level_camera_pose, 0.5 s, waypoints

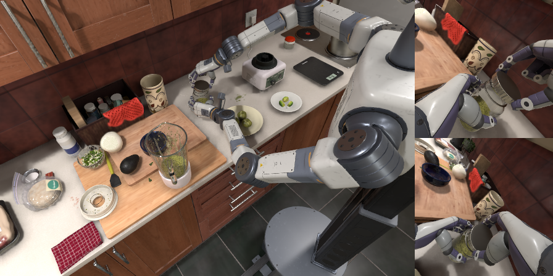R -71 730 927, -16 99 6, -99 -16 2, 63, tips 16 12 125, 24 90 127, 6 90 125, -10 43 56, -22 42 51. L -82 805 922, -5 26 97, 100 0 5, 74, tips 15 -3 124, 21 -92 125, 4 -92 125, -13 -92 121, -27 -89 109. Base. Camera 882, -5 77 64, 100 7 0
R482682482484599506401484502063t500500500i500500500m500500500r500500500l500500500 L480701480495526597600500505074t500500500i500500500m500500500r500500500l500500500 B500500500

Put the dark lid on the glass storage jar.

R481684482487599505401487502049t502542488i499485500m500470493l501499501 L479701480495526597600500505059t501454492i500526498m500514498r500507500
